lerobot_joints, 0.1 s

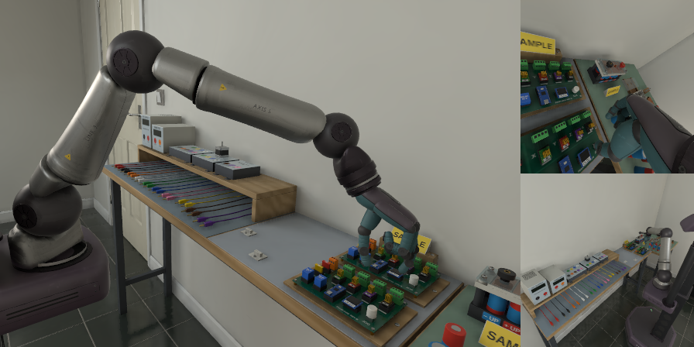R joints 52 36 7 70 -22 41 19, 476 -500 103, -11 -4 -99, 55 -84 -3, 28, tips 15 17 124, 16 77 125, 7 43 74, -10 41 64, -22 39 59. Torso joints 536. Base. Camera -24 -720 375, 65 72 -24, 75 -66 6
{"j1.pos": 52.3, "j2.pos": 36.4, "j3.pos": 6.8, "j4.pos": 70.2, "j5.pos": -22.0, "j6.pos": 40.5, "j7.pos": 19.0, "grip.pos": 30, "thumb_x.pos": 15.0, "thumb_y.pos": 16.8, "thumb_z.pos": 124.2, "index_x.pos": 15.6, "index_y.pos": 77.3, "index_z.pos": 125.1, "middle_x.pos": 6.5, "middle_y.pos": 43.2, "middle_z.pos": 73.5, "ring_x.pos": -10.4, "ring_y.pos": 40.9, "ring_z.pos": 63.6, "little_x.pos": -21.8, "little_y.pos": 39.2, "little_z.pos": 58.7, "t1.pos": 536.2, "forward.pos": 0.0, "left.pos": 0.0, "turn_left.pos": 0.0}

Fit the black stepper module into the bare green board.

{"j1.pos": 65.2, "j2.pos": 35.8, "j3.pos": 21.3, "j4.pos": 68.9, "j5.pos": -12.1, "j6.pos": 42.0, "j7.pos": -6.7, "grip.pos": 30, "thumb_x.pos": 15.6, "thumb_y.pos": 17.1, "thumb_z.pos": 124.7, "index_x.pos": 15.6, "index_y.pos": 77.2, "index_z.pos": 125.1, "middle_x.pos": 6.5, "middle_y.pos": 43.3, "middle_z.pos": 74.4, "ring_x.pos": -10.4, "ring_y.pos": 40.9, "ring_z.pos": 65.6, "little_x.pos": -21.5, "little_y.pos": 39.4, "little_z.pos": 59.0, "t1.pos": 536.2, "forward.pos": 0.2, "left.pos": 0.0, "turn_left.pos": 0.0}
